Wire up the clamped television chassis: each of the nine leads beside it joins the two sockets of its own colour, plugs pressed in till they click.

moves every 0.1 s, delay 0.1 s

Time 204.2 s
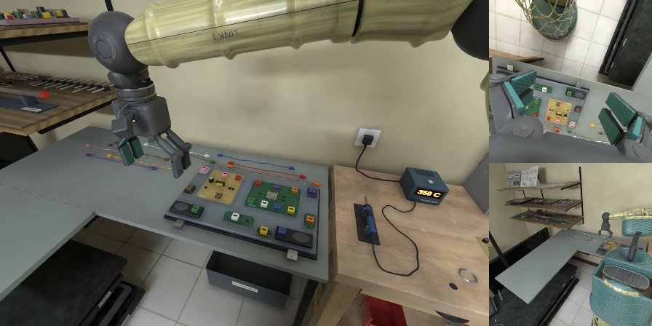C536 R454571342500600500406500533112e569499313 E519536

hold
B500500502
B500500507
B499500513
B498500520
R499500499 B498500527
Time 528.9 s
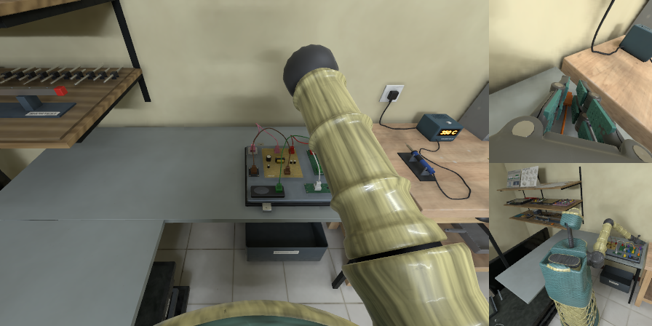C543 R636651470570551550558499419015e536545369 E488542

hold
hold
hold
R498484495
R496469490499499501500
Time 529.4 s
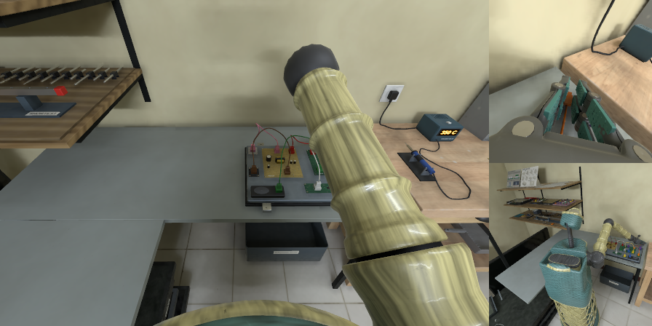C543 R636650469570551549558499419015e537545369 E488542

R492461490496497505500
R490462491494495508500
R490465494493493509500
R488468497492493510500
R486469498491492510500
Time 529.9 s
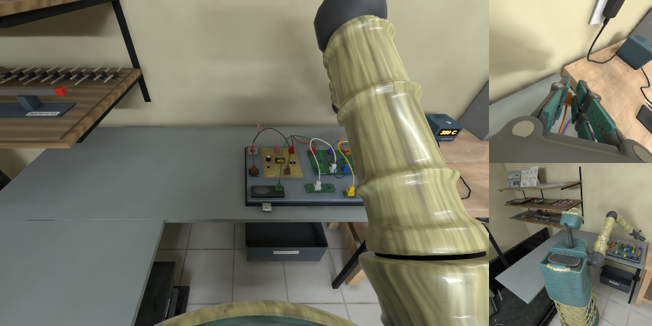C543 R632631465560563550565499424015e546519360 E488542

R486469498491492510500
R487471498491492511500
R486471499490491511500
R485469498488490511500
R484466497486489512500
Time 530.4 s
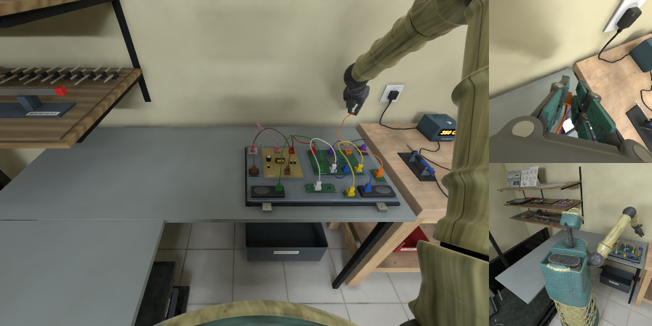C543 R623616464539581544576499435015e590500342 E488542

R482463494483488513500
R480461490479486514500
R481464481477484514500
R485470471476484513500
R493483462475484511500
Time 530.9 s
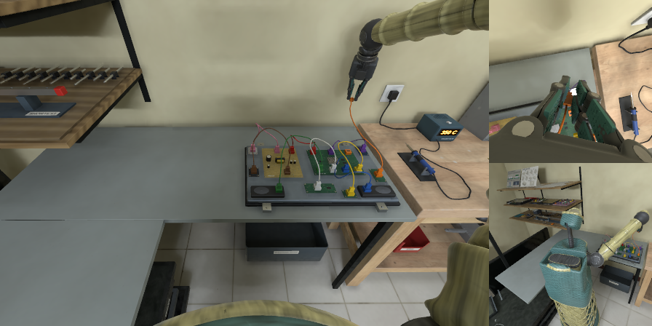C543 R614597458510598517590499457015e616506333 E488542

R499498456474484510500
R503518456473485508500
R504535460473485506500
R502546472475486505500
R500549485479488503500e488539532
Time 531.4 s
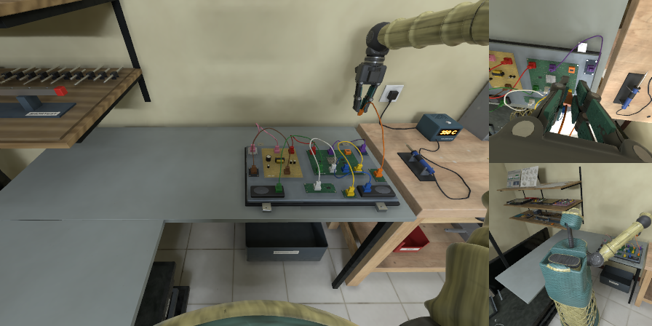C543 R614604436496596472599499485015e622515335 E488542

R498548493483490501500e492546531
R497544498487493501500e502552524
R499541499491495501500e508552517
R500539499496497500500e506538511
R499534498e503522506
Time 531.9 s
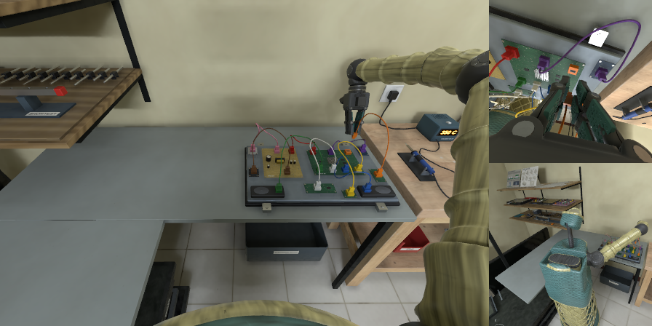C543 R613629434500585447600500500015e620540349 E488542

R498526499500500500500e501516504
R498518499e501512503
R499509500
hold
hold
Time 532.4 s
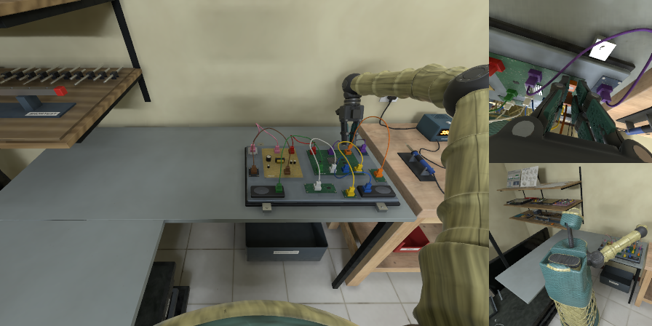C543 R613640434500585447600500500015e620549352 E488542

hold
R499499499
hold
hold
hold
hold
